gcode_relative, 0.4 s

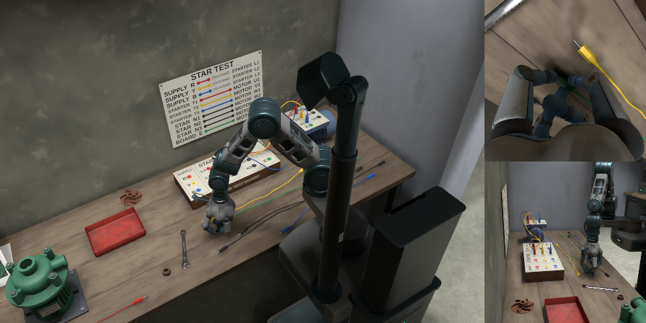R 408 278 780, 1 7 -100, -3 -100 -7, 0, tips 0 -33 156, 19 0 160, 0 -23 98, -5 0 150. Base. Camera -532 624 2006, 67 -32 -67, -49 -87 -7

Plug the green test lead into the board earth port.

G91 G1 X0.0 Y1.5 Z31.8 A-0.1 B0.3 C0.0 S0.3
M100 (thumb) 0.0 -5.8 1.8
M100 (index) 8.2 0.0 2.4
